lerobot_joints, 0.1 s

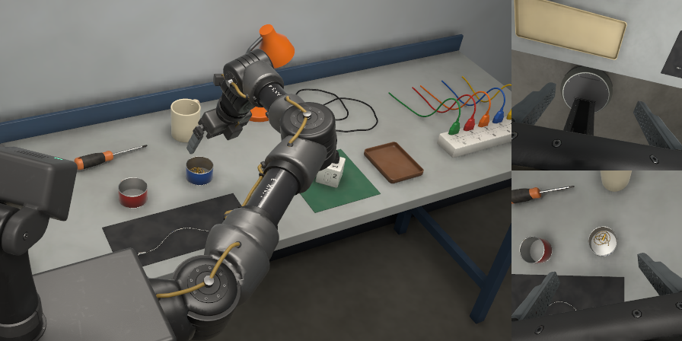R joints 108 57 -111 68 -63 13 93, 648 -537 1014, 41 12 -90, 21 -98 -3, 110. L joints 132 -1 -108 96 -66 40 -171, 458 -5 1137, 0 0 -100, 0 -100 0, 110. Torso joints 725. Camera -533 23 2020, 66 -39 -64, -44 -89 8
{"right_j1.pos": 108.2, "right_j2.pos": 56.8, "right_j3.pos": -111.3, "right_j4.pos": 68.0, "right_j5.pos": -62.5, "right_j6.pos": 13.1, "right_j7.pos": 93.2, "right_grip.pos": 100, "left_j1.pos": 132.3, "left_j2.pos": -0.9, "left_j3.pos": -108.4, "left_j4.pos": 96.1, "left_j5.pos": -65.9, "left_j6.pos": 40.1, "left_j7.pos": -171.3, "left_grip.pos": 100, "t1.pos": 725.3}

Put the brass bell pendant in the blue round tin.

{"done": true}
